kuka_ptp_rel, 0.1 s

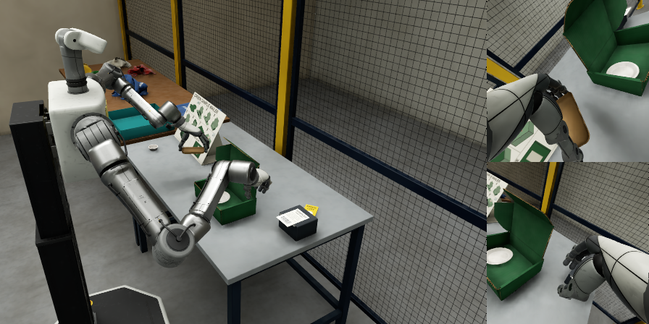R joints 20 51 -24 121 53 -59 26, 604 -228 225, 4 31 -95, 89 42 18, 43, tips 14 21 134, 25 80 135, 6 80 135, -12 81 132. L joints 36 81 -72 125 23 -37 64, 538 324 156, 3 -1 -100, -93 36 -3, 104, tips 8 18 128, 25 -107 135, 6 -107 135, -11 -109 132. Torso joints 820. Base. Camera 40 -1413 1063, 35 81 -48, 92 -39 2

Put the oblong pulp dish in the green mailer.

R: GRIP(42.8)
L: PTP_REL {A1 -0.75, A2 -3.36, A3 0.15, A4 0.76, A5 -2.33, A6 -4.37, A7 1.84}
L: GRIP(94.6)
